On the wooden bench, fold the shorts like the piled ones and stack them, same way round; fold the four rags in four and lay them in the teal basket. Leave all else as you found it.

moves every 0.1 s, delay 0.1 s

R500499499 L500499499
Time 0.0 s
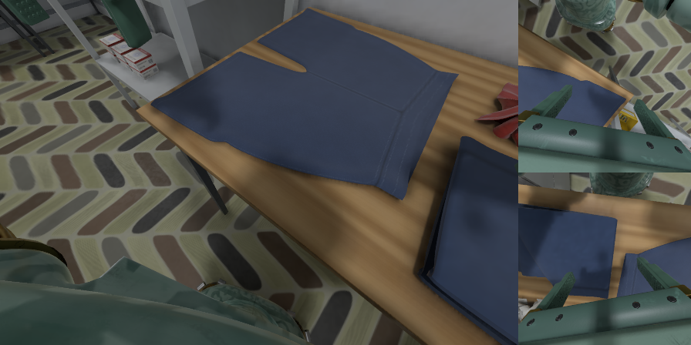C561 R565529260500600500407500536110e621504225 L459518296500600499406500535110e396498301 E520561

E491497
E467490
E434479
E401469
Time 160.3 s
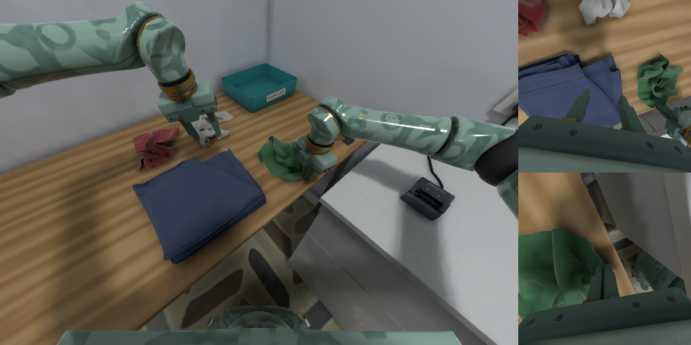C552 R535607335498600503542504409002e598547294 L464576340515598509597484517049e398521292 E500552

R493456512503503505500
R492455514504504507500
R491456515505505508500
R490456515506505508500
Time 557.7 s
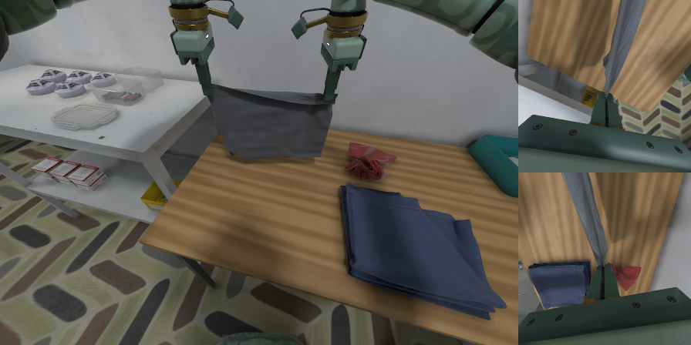C547 R541548359507600506504493600003e576509296 L466546362501600507497507400002e431502295 E500547

hold
hold
hold
hold
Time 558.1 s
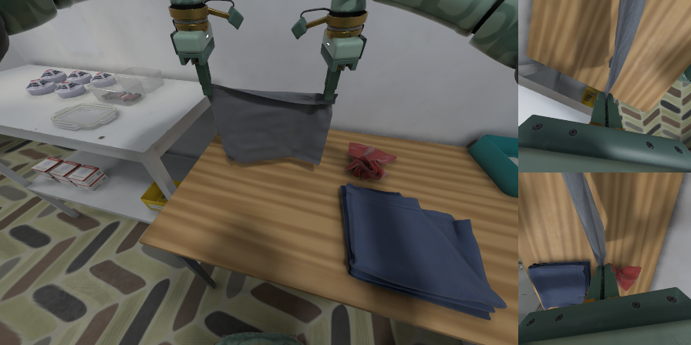C547 R541548359507600506504493600003e576509296 L466546362501600507497507400002e431502295 E500547

hold
hold
hold
hold
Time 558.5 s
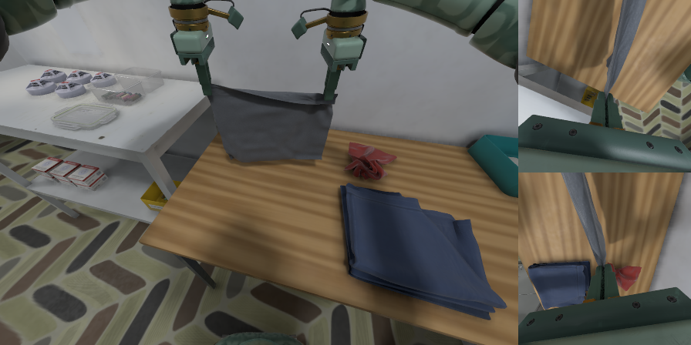C547 R541548359507600506504493600003e576509296 L466546362500600507497507400002e431502295 E500547

hold
hold
hold
hold
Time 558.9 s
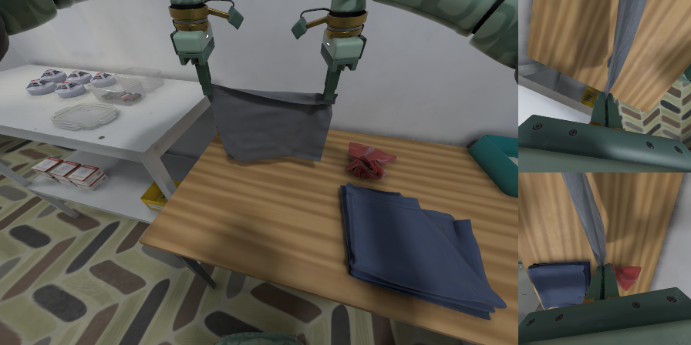C547 R541548359507600506504493600003e576509296 L466546362500600507497507400002e431502295 E500547

hold
hold
hold
hold
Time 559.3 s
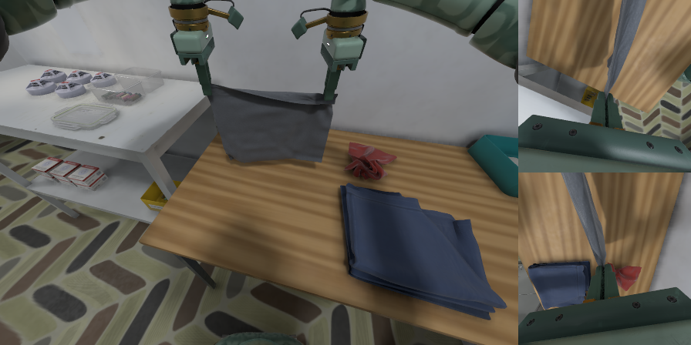C547 R541548359507600506504493600003e576509296 L466546362500600507497507400002e431502295 E500547

hold
hold
hold
hold
